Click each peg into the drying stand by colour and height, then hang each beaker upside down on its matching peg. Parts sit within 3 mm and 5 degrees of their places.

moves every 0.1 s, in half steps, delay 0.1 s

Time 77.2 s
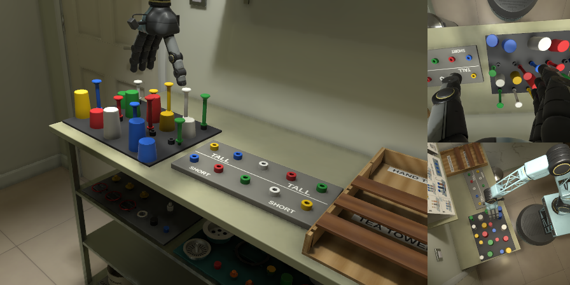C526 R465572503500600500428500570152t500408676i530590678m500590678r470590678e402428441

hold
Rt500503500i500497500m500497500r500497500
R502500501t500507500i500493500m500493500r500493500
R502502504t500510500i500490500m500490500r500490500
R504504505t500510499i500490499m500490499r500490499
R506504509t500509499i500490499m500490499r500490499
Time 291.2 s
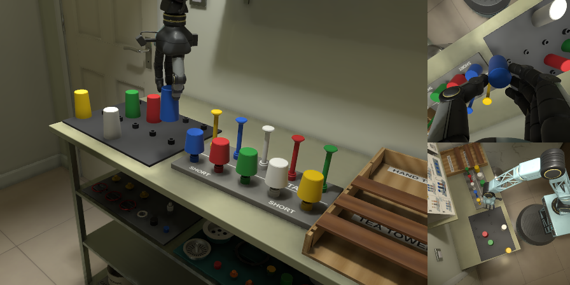C526 R480579495498600505465495594040t500468676i530528677m500532679r470527677e408433446

R598456485t500505498m500492498
R602466482500502500500i500499500m500491498r500499500
R605478482t500506498
R606488483t500508498i500498500m500490498r500498500
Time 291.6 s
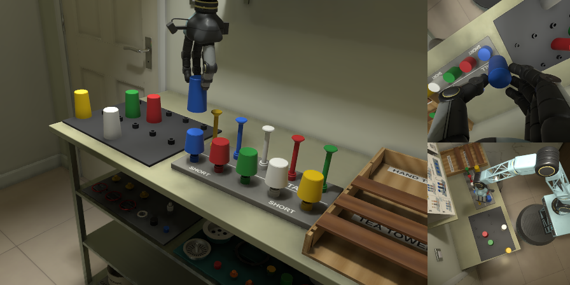C526 R501571491498600505466495594040t500468676i530528677m500532679r470527677e416438445

R602494485t500509498i500497500m500489498r500498500e555544507
R598500485
R581506488t500508498
R566510490t500506499i500499500m500491498r500501500
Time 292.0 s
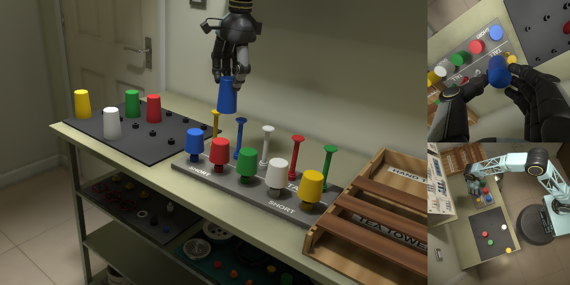C526 R521571488497600505466495594040t500469676i530527677m500532679r470525677e428448446

R542508494t500505499m500492498
R525504497t500504499m500493498r500502500
R511502498t500503499i500501500
hold
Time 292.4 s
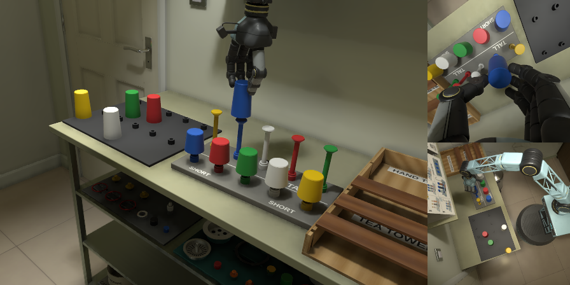C526 R528572487498600505466495594040t500468676i530527677m500532679r470527677e433452446

Rt500504499i500500501m500492498
Rt500507499i500499500m500492498r500499500
Rt500508498i500498499m500491498
Ri500498499
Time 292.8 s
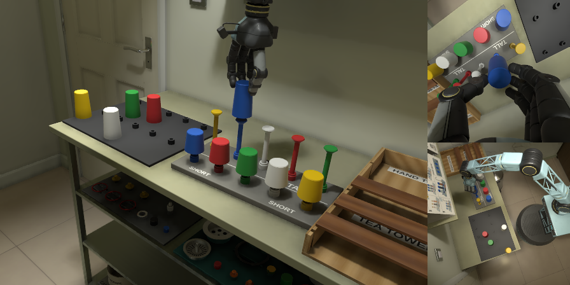C526 R528572487498600505466495594040t500468676i530527678m500532679r470526677e432452446

Rt500506498m500492498
Rt500506499i500499500
Rt500505499m500493498r500501500
Rm500492498
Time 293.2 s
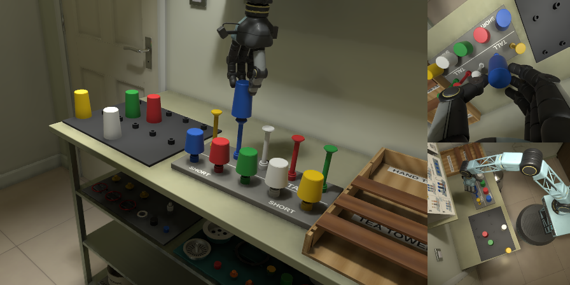C526 R528572487498600505466495594040t500468676i530527677m500532679r470526677e432452446

R500502500i500499500m500493498
R501510498501502498500i500500501m500492498
R503520495503502499500
R503538495503500499500
